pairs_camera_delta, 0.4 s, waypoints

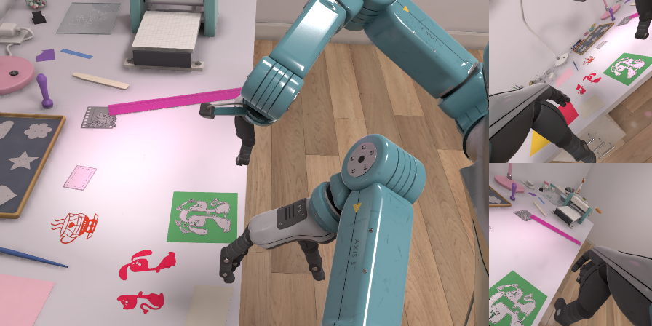R -8 -26 971, -15 75 64, -1 -65 76, 40, tips 15 9 115, 15 85 116, 6 43 74. L 40 143 742, -3 76 65, 100 5 -1, 96, tips 15 12 123, 21 -106 124, 4 -106 125. Camera 722, 3 -76 -65

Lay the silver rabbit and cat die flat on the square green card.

done
